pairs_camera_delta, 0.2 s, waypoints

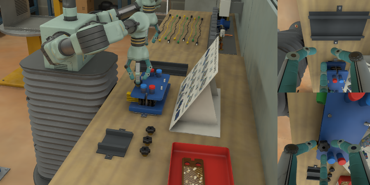R -2 -62 1376, 0 91 42, 85 22 -48, 43, tips 0 -29 146, 26 15 147, -26 15 146. L 47 -267 1652, -1 89 45, 96 -12 27, 43, tips 0 29 147, 26 -15 146, -25 -15 146. Base. Camera 692, 1 -89 -46

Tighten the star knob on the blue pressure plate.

R: position x=+0 y=+6 z=+3 rotation rx=-0.4 ry=-32.6 rz=-15.3 grip=+1 thumb thumb_x=+0 thumb_y=+0 thumb_z=+0 index index_x=+0 index_y=+0 index_z=+0 middle middle_x=+1 middle_y=+0 middle_z=+0 | L: position x=+0 y=+0 z=+0 grip=+1 thumb thumb_x=+0 thumb_y=+1 thumb_z=+0 index index_x=+0 index_y=+0 index_z=+0 middle middle_x=+0 middle_y=+0 middle_z=+0 | base forward=+0 left=+0 turn_left=+0.0
